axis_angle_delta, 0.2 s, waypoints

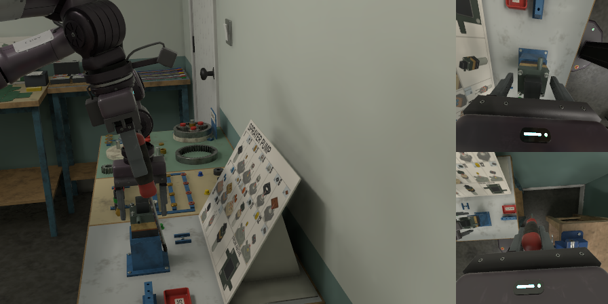R 483 -272 365, 21 0 -98, 9 -100 2, 29. L 461 53 133, 0 0 -100, -100 -7 0, 78. Base. Camera 539 -1042 646, 10 94 -33, 99 -11 -3

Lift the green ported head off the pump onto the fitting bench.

right position: 0.0 -0.1 0.0; rotation: 0.12 -0.07 -0.99 1.4; gripper: 0.0
left position: 0.0 0.1 -0.1
